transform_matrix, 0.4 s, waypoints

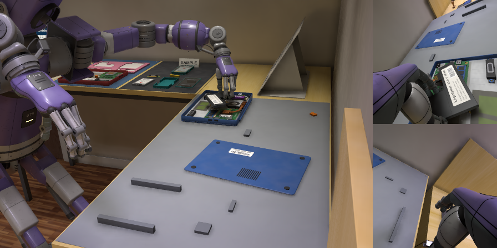R 514 -215 220, 0 0 -100, 100 0 0, 96, tips 15 -12 123, 21 106 124, 4 106 125, -13 107 122. L 422 570 61, -3 -4 -100, -81 59 0, 46, tips 15 -14 124, 24 -74 126, 6 -76 125, -10 -43 55. Base. Camera 1077 -596 514, -54 75 -39, 82 57 -5
right matrix: 0.000 1.000 0.001 0.514 1.000 0.000 0.000 -0.215 0.000 0.001 -1.000 0.220; gripper: 0.096; thumb: 0.015 -0.012 0.123; index: 0.021 0.106 0.124; middle: 0.004 0.106 0.125; ring: -0.013 0.107 0.122
left matrix: -0.585 -0.810 -0.027 0.422 -0.809 0.586 -0.045 0.570 0.052 -0.004 -0.999 0.061; gripper: 0.046; thumb: 0.015 -0.014 0.124; index: 0.024 -0.074 0.126; middle: 0.006 -0.076 0.125; ring: -0.010 -0.043 0.055
base: 0.000 0.000 0.000

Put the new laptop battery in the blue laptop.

left matrix: -0.884 -0.465 -0.057 0.387 -0.463 0.886 -0.033 0.582 0.066 -0.002 -0.998 0.050; gripper: 0.031; thumb: 0.019 -0.052 0.114; index: 0.022 -0.053 0.120; middle: 0.005 -0.061 0.120; ring: -0.010 -0.043 0.056
